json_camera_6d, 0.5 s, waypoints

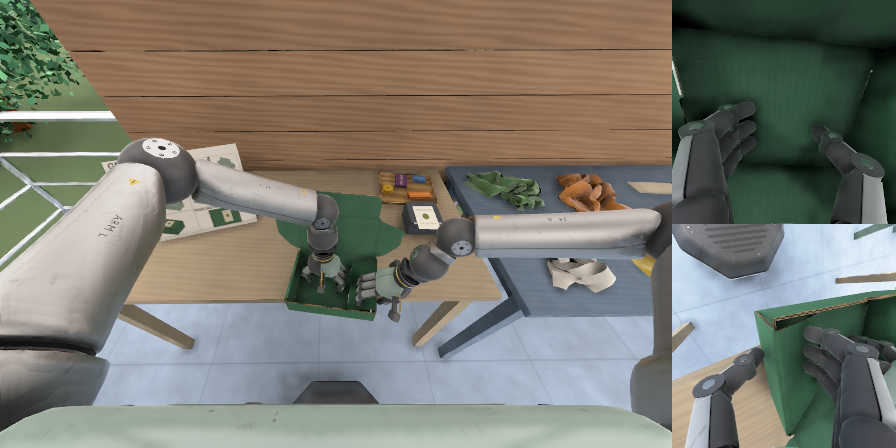R 101 209 636, -40 56 73, -91 -36 -22, 46, tips 0 -33 145, 23 31 147, 0 31 147, -23 31 147. L -36 185 716, -1 68 73, -99 -10 7, 66, tips 0 42 145, 23 -41 147, 0 -41 146, -23 -41 147. Base. Head 0 49. Camera 1462, 0 -66 -75
{"right": {"position": [0.101, 0.209, 0.636], "rotation": [-0.142, 0.748, -0.648, -0.907, -0.360, -0.217], "gripper": 0.046, "thumb": [0.000, -0.033, 0.145], "index": [0.023, 0.031, 0.147], "middle": [0.000, 0.031, 0.147], "ring": [-0.023, 0.031, 0.147]}, "left": {"position": [-0.036, 0.185, 0.716], "rotation": [-0.119, 0.723, -0.680, -0.993, -0.096, 0.072], "gripper": 0.066, "thumb": [0.000, 0.042, 0.145], "index": [0.023, -0.041, 0.147], "middle": [0.000, -0.041, 0.146], "ring": [-0.023, -0.041, 0.147]}, "base": [0.000, 0.000, 0.000], "head": [-0.001, 0.851]}

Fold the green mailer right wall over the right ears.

{"right": {"position": [0.100, 0.224, 0.658], "rotation": [-0.139, 0.745, -0.652, -0.990, -0.090, 0.109], "gripper": 0.045, "thumb": [0.000, -0.033, 0.145], "index": [0.023, 0.030, 0.147], "middle": [0.000, 0.031, 0.147], "ring": [-0.023, 0.030, 0.147]}, "left": {"position": [-0.036, 0.191, 0.722], "rotation": [-0.117, 0.709, -0.695, -0.992, -0.113, 0.053], "gripper": 0.066, "thumb": [0.000, 0.042, 0.145], "index": [0.023, -0.041, 0.147], "middle": [0.000, -0.041, 0.146], "ring": [-0.023, -0.057, 0.148]}, "base": [0.000, 0.000, 0.000], "head": [-0.002, 0.852]}
